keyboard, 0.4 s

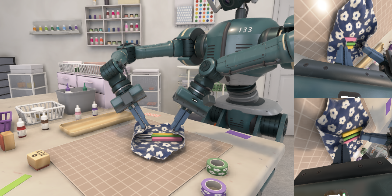R -11 216 616, 52 81 -26, 85 -52 9, 2. L 91 222 606, -50 86 5, -86 -50 6, 2. Base. Camera 271, 0 21 98, 100 1 0

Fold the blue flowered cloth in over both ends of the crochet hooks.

R> d12 f16 w1 k2 l4 L> a6 f11 w1 z2
